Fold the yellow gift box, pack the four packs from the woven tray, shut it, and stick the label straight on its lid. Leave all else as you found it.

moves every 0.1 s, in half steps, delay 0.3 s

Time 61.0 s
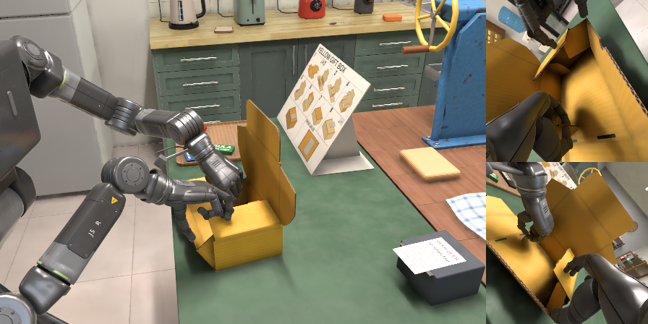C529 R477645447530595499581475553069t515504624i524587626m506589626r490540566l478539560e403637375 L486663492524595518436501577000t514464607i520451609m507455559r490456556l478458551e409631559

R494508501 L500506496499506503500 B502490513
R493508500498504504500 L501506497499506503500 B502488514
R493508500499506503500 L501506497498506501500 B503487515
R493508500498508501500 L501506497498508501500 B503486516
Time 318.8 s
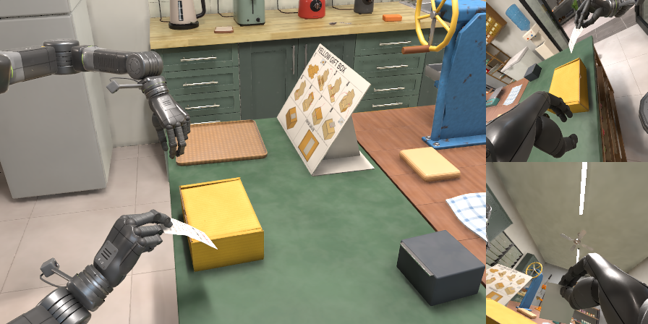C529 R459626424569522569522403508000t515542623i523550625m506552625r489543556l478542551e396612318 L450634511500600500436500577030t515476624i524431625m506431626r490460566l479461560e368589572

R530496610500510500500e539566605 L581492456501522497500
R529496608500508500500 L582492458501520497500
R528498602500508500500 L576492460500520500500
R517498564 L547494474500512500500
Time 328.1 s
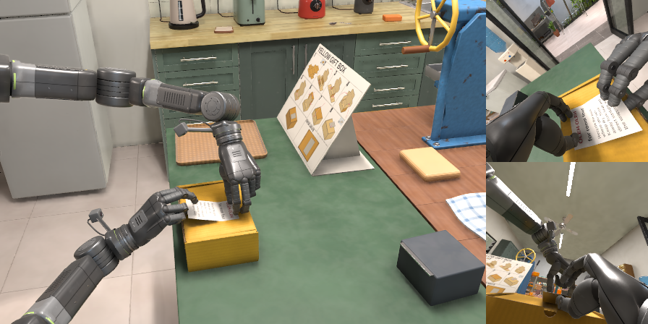C529 R464642462580523555535407488023t516525625i524562625m507562625r490541565l478540559e401646362 L491647468500600500460500592029t518475624i524431625m506431625r490460566l479461560e416597527

R507470417485488509500t497489500i500514501m500513500 L451482487t499501500m501500500
R510468408485488509500t497486500i500516500m500515500 L449496488m500502499
R511468405485488509500t498492500e503408396 L466514494t501500500m500503499
R508476428488492507500 L487522498
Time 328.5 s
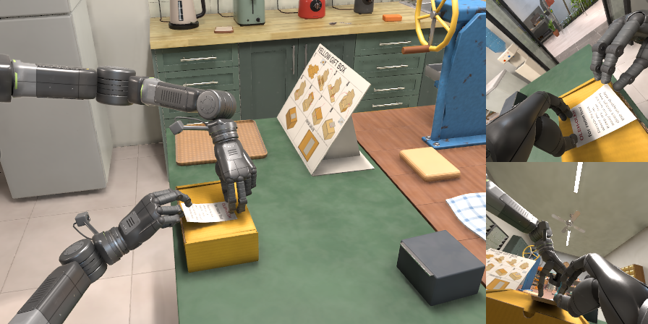C529 R463638451574532558541409499027t517525624i524566625m507567625r490540566l479540559e400641349 L487645467500600500460500592031t514475624i524431625m506428627r490460566l479461560e415597530

R505486465495496503500 L497520499
L499516503
L498516504e500500500
L495508503
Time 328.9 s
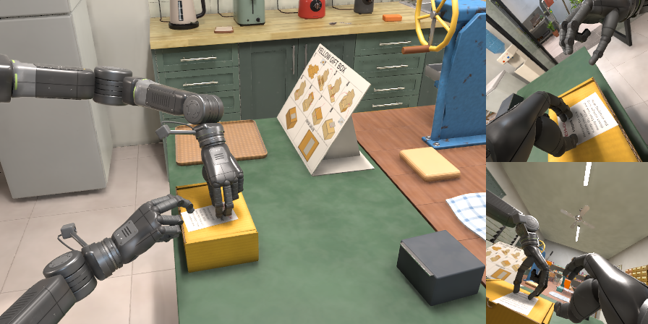C529 R464633434568542560546412511050t515515624i524579625m507579625r490540566l479540559e400624328 L481647466501600500460500592030t515476624i524431625m506432625r490460566l479461560e411598535

L489492502
L472484496m500499500
L450482490m500499500
L448496491
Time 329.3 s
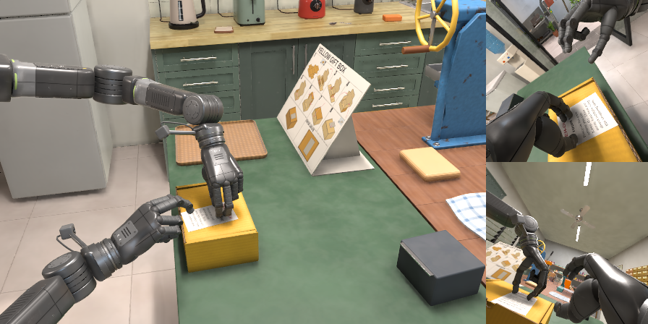C529 R464633434568542560546412511050t515514624i524580625m507579625r490540566l479540559e400623327 L481647466500600500460500592030t515476624i524431625m506431625r490460566l479461560e412598535

L469512495
L489522497
L497520499
L498514501
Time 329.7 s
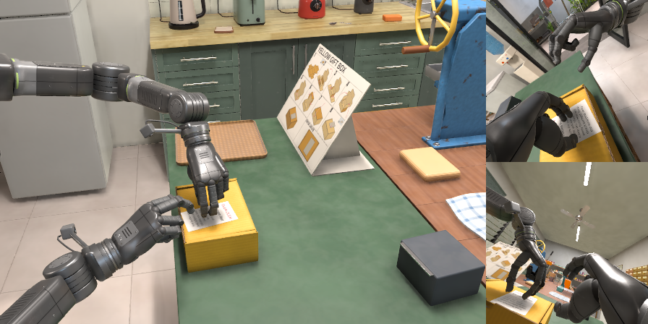C529 R464633434568542560546412511050t515514624i524580625m507579625r490540566l479540559e400623327 L472646464500600500460500592030t515476624i524431625m506430625r490460566l479461560e409597540

hold
hold
Lm500499501
hold
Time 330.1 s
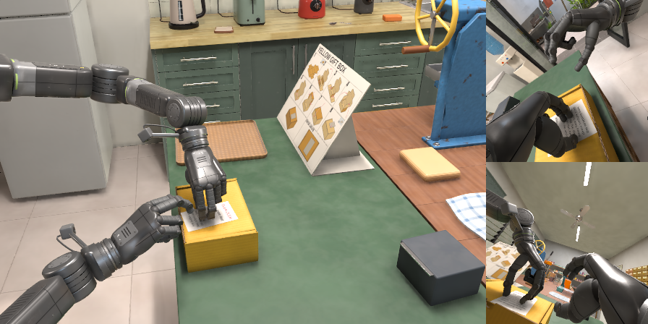C529 R464633434568542560546412511050t515514624i524580625m507579625r490540566l479540559e400623327 L472648464501600500460500592030t515476624i523431625m506431625r490460566l479461560e408599540

hold
R501500502
R504500502 L498514504
Lt500498500
Li501498501m500498502
R501500502
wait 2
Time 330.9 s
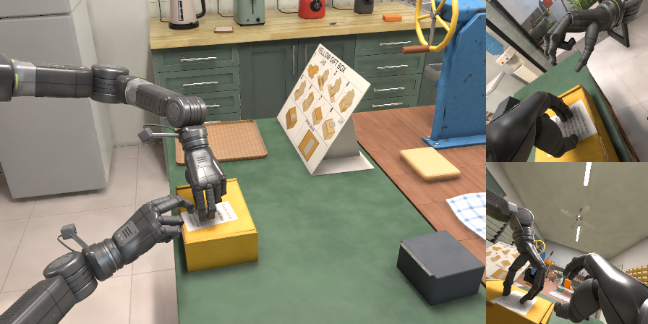C529 R464633434568542560546412511050t515514624i524580625m507579625r490540566l479540559e400624328 L472648464501600500460500592030t515476624i524431626m506431625r490460566l479461560e408599540

L499516503501506502500m500497501
L499516503501510502500
L498516501501514502500t500498500
L497516502501514502500t499498500i500498500
L497516502501514502500t498498500
L498516501501514502500m501497501
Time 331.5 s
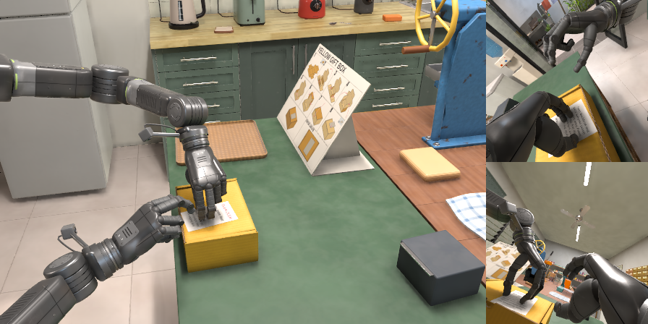C529 R464633434568542560546412511050t515514624i524580625m507579625r490540566l479540559e400624328 L472648464501600500463501593030t516476624i524431626m506432625r490460566l479461560e408599539

Lt497499500
L498514501499504503500
Lt497500500m501496502
Lt497500500i501500500
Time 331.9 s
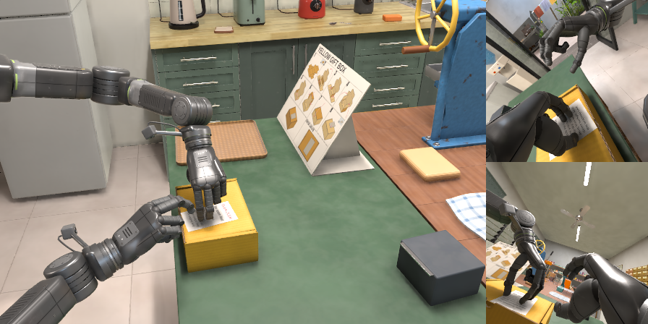C529 R464633434568542560546412511050t515514624i524580625m507579625r490540566l479540559e400624328 L472648464501600500472501596029t517475624i524430626m506431625r490460566l479461560e409599538

R498500504498502501500t500498500i500502500m500502500 L497512502t496500500i500501500m500496502
R487502522491510508500t500492500i500507500m500508500 L497496502501494502500
R473508541482518517500t500487500i500513500m500513500 L498478504501484502500t497501500e497480514
R466508553476522521500t500488500m500512500 L499472522500480500500t500501500e489476525
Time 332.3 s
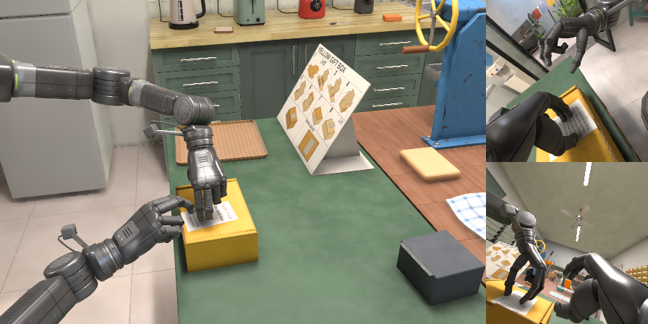C529 R465633434568542560546412511050t515514624i524580625m507579625r490540566l479540559e400624328 L472648464500600499474501596029t516475624i524430626m507431625r490460566l479461560e409599537

R464510556474524523500 L499476545499480498500t502501500m500502499
R462510557473524521500 L497490565500480500500
R464510556475522520500 L497496574500480500500m500503499
R470510555476522521500 L499500577500480500500
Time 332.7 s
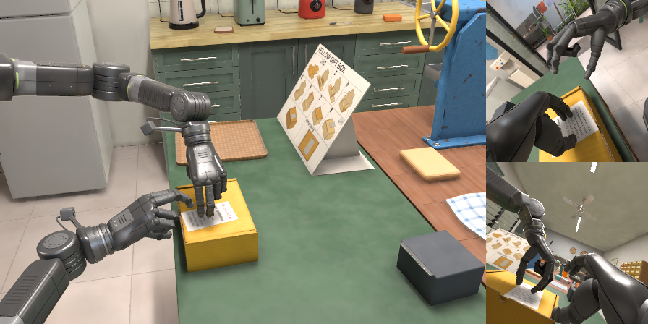C529 R461635440569555547556418514073t515503625i524591625m507591625r490540566l479540559e403630336 L472644465500600500465500594031t513475624i524430626m506427627r490460566l479461560e408596540

R477514551476522521500 L499504573500482500500
R493522539483516515500 L498514548500488500500
R514532527491508508500 L499522522500494500500
R531540514 L499524503
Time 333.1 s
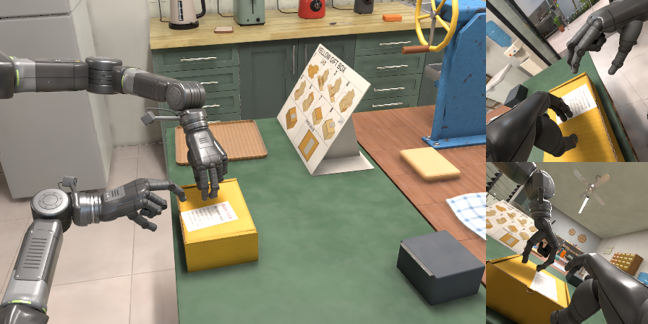C529 R454639452564573525571432517078t515500624i524593625m507594625r490540566l479540559e407641358 L472644480500600500451500587030t515476624i524430626m506430626r490460566l479461560e401596549

R540542509500502500500 L500522496
R533540504 L498522497m500499500
R521536504 L497528499e502504499
R513532502e503500493 Lm500497501e502504499
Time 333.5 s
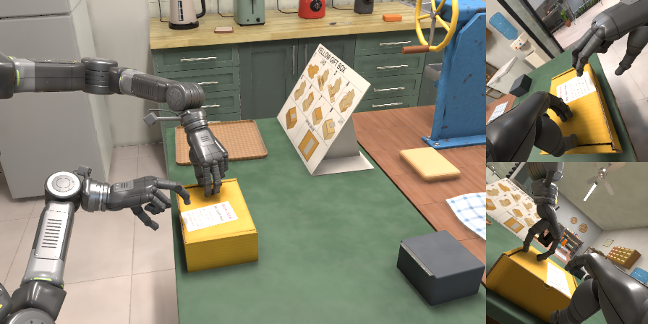C529 R455645458560579513577439518078t515500624i524593625m507594625r490540566l479540559e408645371 L472647487500600499446501584030t515476624i524430626m506432625r490460566l479461560e398597552

R507526500 L497530499t501499500
R506520499 Lm500497501
R504518500 Lt501498500
R503512501 Li500498500m500496501
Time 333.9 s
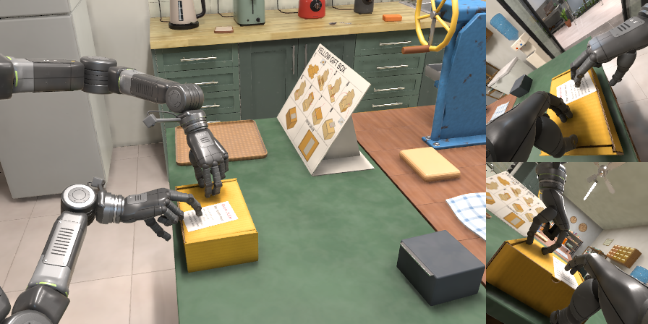C529 R460654459560579513577438517078t515500624i524593625m507594625r490540566l479540559e408645370 L472648487501600499446501584030t514476624i524431625m506432625r490460566l479461560e398597552

Rm500499500 Lt501498501
R504508500m500498500 Lt502498501m500496502
Ri499498501m500497500 Lt501497500i500501500m500500501
Rm500496501 Lt501491498i500504499m500504499r500500497l500500498
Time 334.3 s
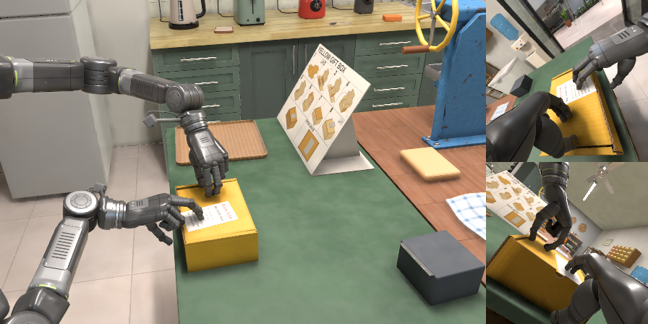C529 R460656459561578513576437517080t515500624i524594625m507595625r490540566l479540559e408645370 L472648487501600499446501584030t514477624i524431625m506432625r490460566l479461560e398597552

R504510500 Lt502488497i499506499m500505499l501500497
R504512500m500495501 Lt502489498m500504499r500500497
R507512503498504504500i500497501 Li500502500r500500497l501499497
R509512507499506505500 Lt502492499i500501500m500499500r500500497
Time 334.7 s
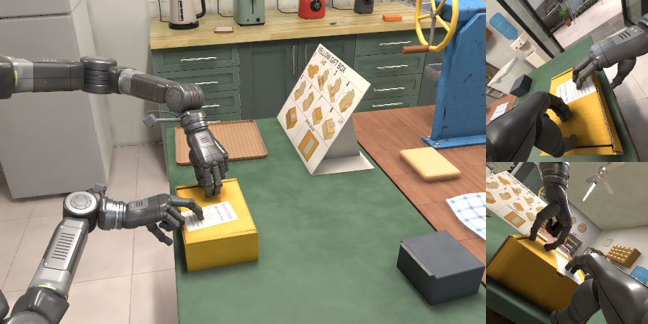C529 R460656459561578513576437516080t515500624i523595625m506596625r490540566l479540559e408645370 L472648487501600500446500584030t514476624i524432625m506432625r490460566l479461559e398597552

R509512511499508505500m500494500 Lt502494500i500500501m500498501r500500497l500500498
R510512513499508505500i501497500 Lt502496500i500499501m500497501r500499497l500500498
R510512513499508505500m501494501 L499528498t502497500r500499499l500499499
R510512513499508505500i501496500m501494501 Li501497501m500498501
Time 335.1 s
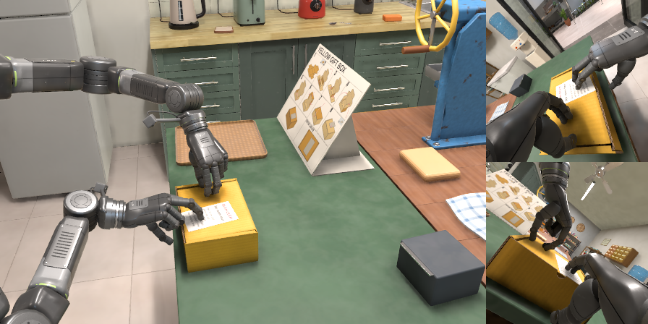C529 R461656460562577512576437514080t515500624i523594626m506595625r490540566l479540559e407645372 L472648487501600500446500584025t514475624i523434624m506436624r490460561l479460555e398597552

R510514513497508507500 Lt502497500m500498501r499499502l500500502
R511512510497508507500m501493501 Lr499500502
R509514507 Lt501498501m500497501r500500503l500501502
Rm502493501 Ll500501502
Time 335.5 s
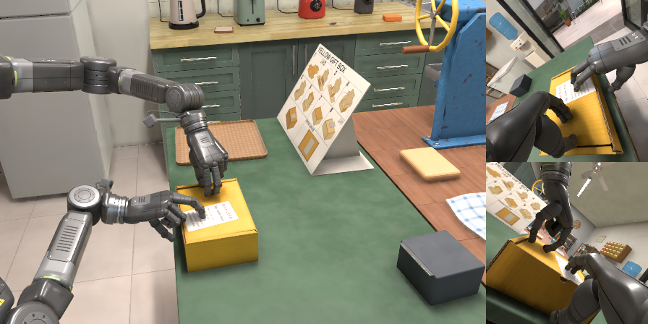C529 R462656462563577508577437509080t515500624i523594625m505595625r490540566l479540559e407647377 L472648487501600500446500584026t514476624i523435625m506434624r491459559l479459554e398597552

R505514501 Lr500500502
Ri501497501 Lt501499500i500497500
R505510501m501492500 L499526498l501500501
R503494498m501492500 L497514499496502500500r500500501
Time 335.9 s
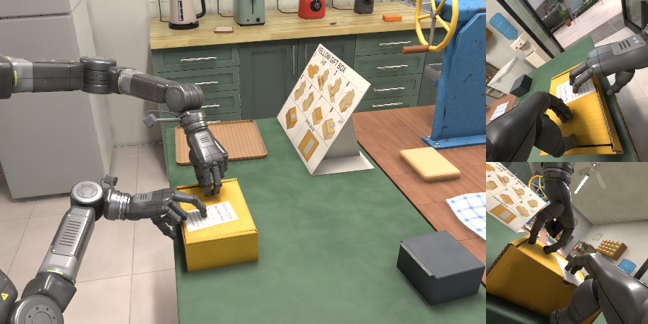C529 R462656463563577505577437506079t515500624i523593625m506595625r490540566l479540559e407647381 L472648487501600500446500584026t514475624i523435625m506433625r490459562l478460556e398597552

R501476490i501498500 L497500502492504498500
R504476456 L496488500490506494500
R506486424i500502500m500502500 L491476496490506494500
R503500419m499505500 L483470491491506493500t500502500i500499500m500499500r500500502l500500502
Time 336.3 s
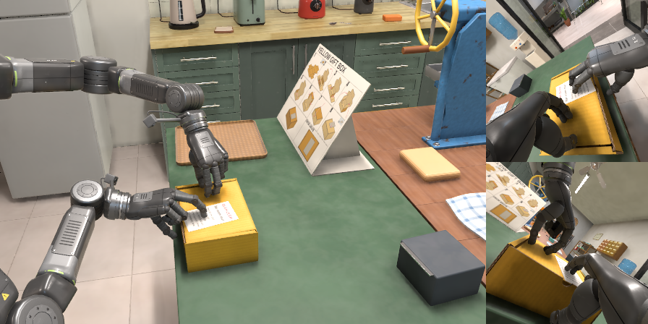C529 R463655463562578505578437507077t515500624i524592626m507592626r490540566l479540559e407647381 L472648487500600500446500584028t514475624i523433625m506433625r490459564l479461558e398597552

R501508439i499502500m499506500 L478472487492504495500
R500510469 L483484491495502496500
Re502494492
hold
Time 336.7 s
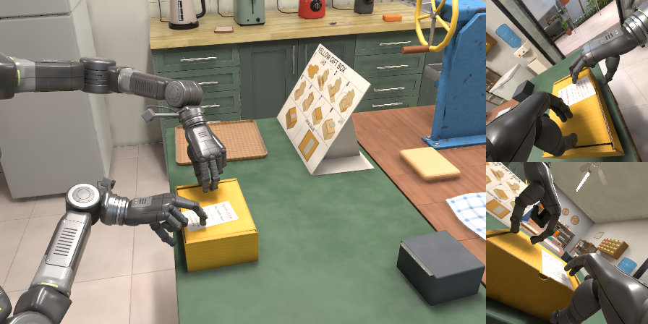C529 R464653451561579505579439507076t515500624i524593626m507590625r490540566l479540559e407645369 L471644487504600493450508586028t515474624i523432625m506431625r490459565l479461558e395597555

hold
hold
R497508495 L485492490496502498500
R496518493502500499500 L472486484493504497500
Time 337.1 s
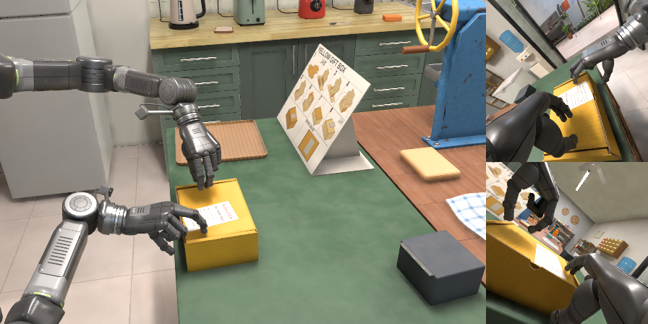C529 R464654447561579505579439507078t515500624i523593626m506593625r490540566l479540559e406644365 L469642486505599491451511586031t515476624i523431625m506430625r490459566l479461560e393597556

R494524494 L466482483492506495500
R496526498 L469484483492506495500
R501524497i500497500m500496500 L479492489
Ri500494500m500494501
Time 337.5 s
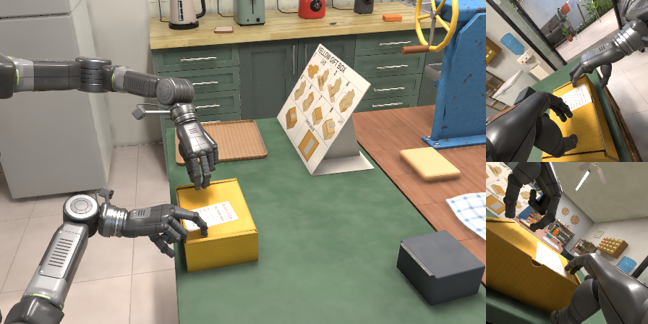C529 R464656447561579506579438507079t515500624i524594626m506594625r490540566l479540559e405645364 L467641484506599488452513587031t515476624i523431625m506430625r490459566l479461560e392598557

Ri500492501m500491501
Ri500491501m500490501
Ri500490501m500489501
Rm500488502
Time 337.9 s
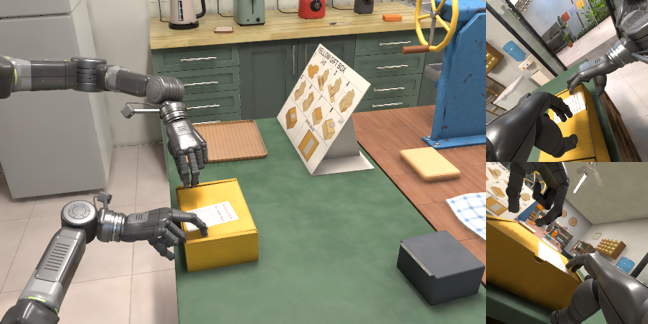C529 R463657447563577506577436506084t515500624i524599624m506600624r490540566l479540559e404645364 L462639482508598485455517588031t515476624i523431625m506430625r490459566l479461560e389598559

Ri500489502m500487502 L503500498
Rm500487502 L506500499
Ri499489502m500486501
Ri499488501m499486501
R499520498498500508500m499485501
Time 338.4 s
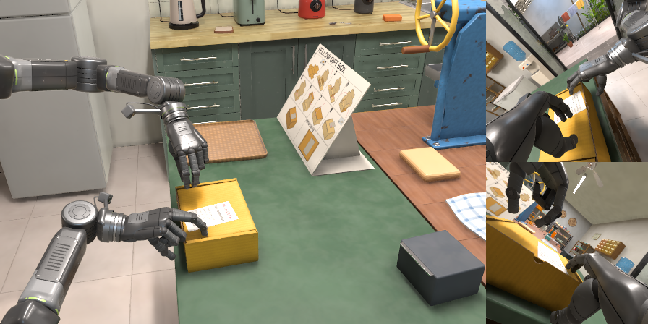C529 R464657447564577506576436506082t515500624i524597624m507598625r490540566l479540559e404645364 L462639482508598485455517588031t515476624i523431625m506430625r490459566l479461560e389598559

Ri499488501
Rm500484500 L502500499t502499500i501497501
Ri500488501 Lt523488499i502482501m500490503r500500502
Rm500483500 Lt545469488i503458495m500469504r499496528l500501510
Ri499487501 Lt549451472i502444482m499438493r495460553l494486536
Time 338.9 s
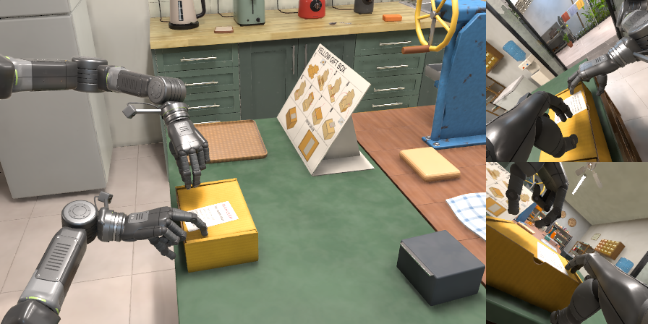C529 R464657447564576506576435506081t515500624i524595625m506597625r490540566l479540559e404645364 L463639482508598485455517588031t515476624i523431625m506430625r490459566l479461560e389598559

Ri499487501m499483500 Lt527441459i501449474m498431475r493414540l485446541
Rm499482499 Lt498448460i500473482r492403502l480421515
R498522497 Lt486468475i500490492m499479483r498441483l484435491
Rm500482499 Lt488487491i500493494m500493493r500480486l494470485
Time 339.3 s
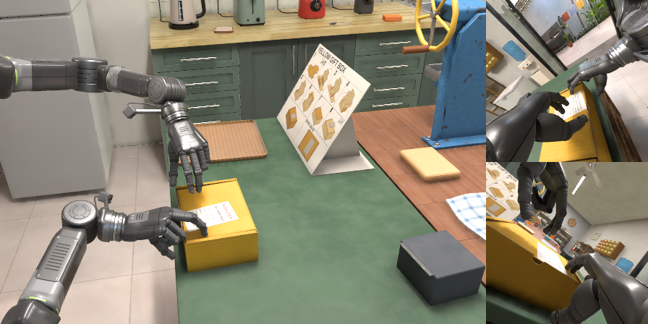C529 R464657447564576506576435506081t515500624i524595625m507596625r490540566l479540559e404645364 L463639482508599485455517588041t559449614i526390621m506396629r489454598l479461575e389598559

Rm500482499 Lt493496499r501493492l501492493
Ri499487501m500481499 L502514499i500496495r500494493l502495495
L502552499i500498497r500495495
L501578497
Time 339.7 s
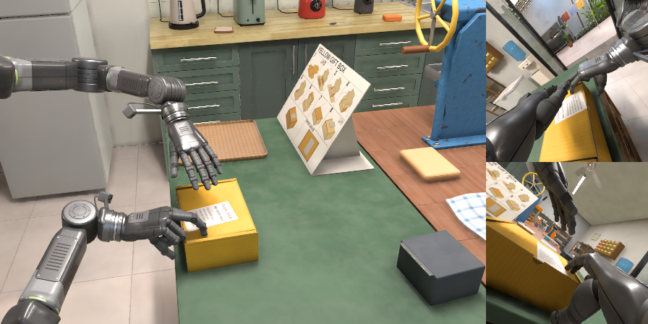C529 R464657447565576506576435506080t515500624i524594625m506595625r490540566l479540559e404645364 L463639482508599485455517588028t559398575i527361601m504348604r482362604l458382590e389598559

Rm499481499 L499572498t501500499i500498497
L502552499
Rm499480499 L502538499t500500499e500512496
L501530497e498510497
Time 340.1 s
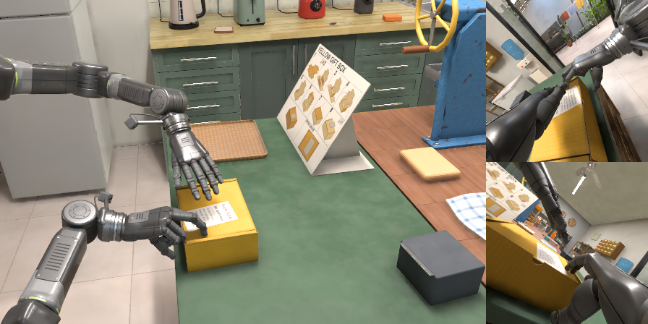C529 R464656447565576506576435506079t515500624i524593625m506595625r490540566l479540559e404645364 L463648482508598485455517588029t555397576i526358599m505347602r482355597l460377585e389603557

Rm500480499 L501522497e498508497
L502518499e499504498
L500518500i500498497e499506498
L500520500
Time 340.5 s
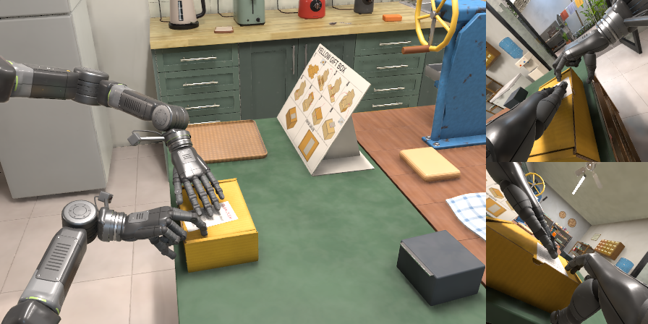C529 R464656447565576506576435506079t515500624i523593625m506595625r490540566l479540559e405645364 L463658482508598485455517588029t555396575i526359600m505347602r483355597l460377585e388606556

Ri500489500m500480498 Li500498498
Rm500479498 Li500499498m499502503
Li500499498m499503504r500502502
Lm499504505
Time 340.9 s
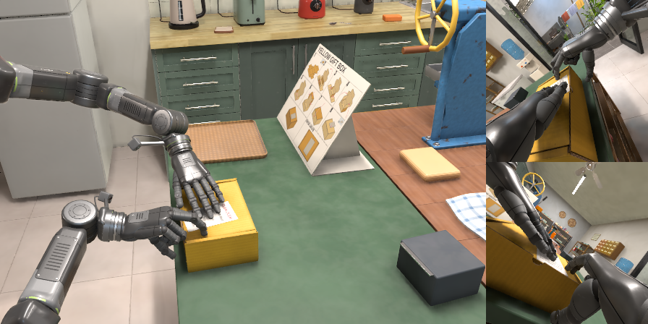C529 R464656447565576506576435506079t515500624i523593626m506595625r490540566l479540559e405645364 L463660482510598483455520587031t555397574i527357597m505344599r483354596l460377585e388608556

L501512497i500500499m499505506r499503503
Rm499479498 L499518498i501500498m499506507r499503504
Ri499490501 L503522501i501500498
Rm499478498 L508522505508504505500i501499497m499507508r500504504
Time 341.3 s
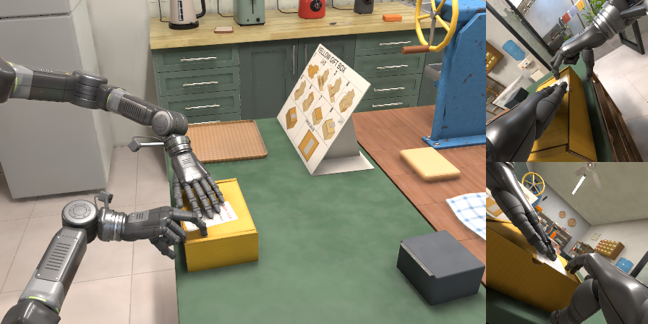C529 R464656447565576506576435506079t515500624i524593625m507594625r490540566l479540559e405645364 L463660482510598482455521587032t555397574i527356596m505344598r483354595l460377585e387608556

L511520507509508507500i500499497m499508509
L512518509510508508500i500498496m498508510r499505505
L513518511510508508500i499498496m498509510r498504505
L514518512510508508500i499498495m497509510
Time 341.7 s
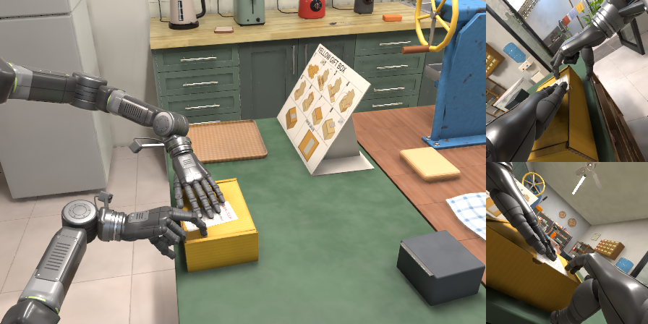C529 R464656447565576506576435506079t515500624i524593625m506594625r490540566l479540559e405645364 L464661482512597481458523588032t555397574i528355595m505344598r483354595l460377585e387609556

L517516513510506508500i499497494
Rm499477498 L517516513510506508500i499497494m496511512r497506507
L514516512508504509500i499498494
Rm499477497 L511516510508500509500i500499498m494512513r496507508
